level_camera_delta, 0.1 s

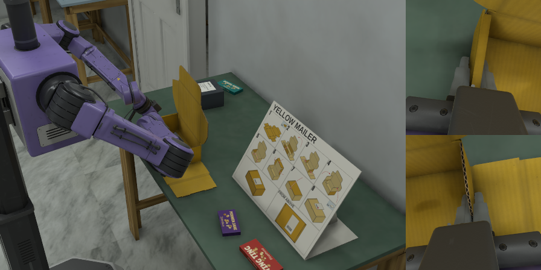R -78 1068 1425, 50 84 21, 40 -1 -91, 6. L -165 1063 1637, 52 83 19, 39 -3 -92, 15. Base. Camera 1091, -1 56 83, 100 1 0

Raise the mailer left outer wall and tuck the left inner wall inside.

R500506499500500499494 L501513501500500499499 B500500500
